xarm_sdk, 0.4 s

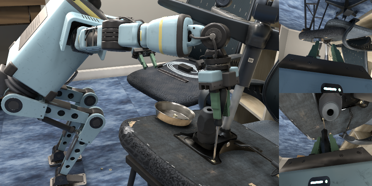R 413 -845 803, 3 -33 -94, 94 32 -9, 26. L 418 -224 706, 4 -87 -50, 100 5 0, 40. Camera -22 -1484 1227, 27 86 -44, 96 -29 1
right.set_servo_cartesian([412.6, -845.1, 803.2, -174.8, 18.8, 110.7])
right.set_gripper_position(198)
left.set_servo_cartesian([417.9, -224.3, 706.4, 179.7, 60.2, 92.6])
left.set_gripper_position(312)

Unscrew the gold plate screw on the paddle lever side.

right.set_servo_cartesian([410.2, -850.3, 777.8, -174.9, 17.7, 111.6])
right.set_gripper_position(1)
left.set_servo_cartesian([418.9, -226.1, 705.5, 179.9, 60.1, 92.7])
